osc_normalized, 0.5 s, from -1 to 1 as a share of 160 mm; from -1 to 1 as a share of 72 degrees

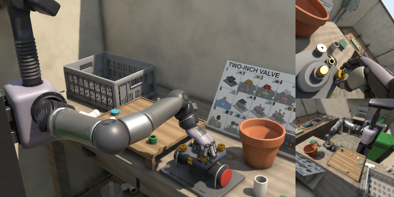R 443 -425 122, 0 1 -100, 27 -96 -1, 26, tips 13 20 104, 21 58 105, 5 59 105, -8 34 52. Base. Camera -179 -1133 768, 46 78 -42, 85 -53 -4

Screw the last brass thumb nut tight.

[-0.002, -0.004, 0.005, -0.004, -0.004, 0.383, 0.32, 0.002, -0.007, 0.000, -0.005, 0.008, 0.000, 0.000, 0.000, 0.000, 0.000, 0.000, 0.015, 0.000, 0.000, 0.000]
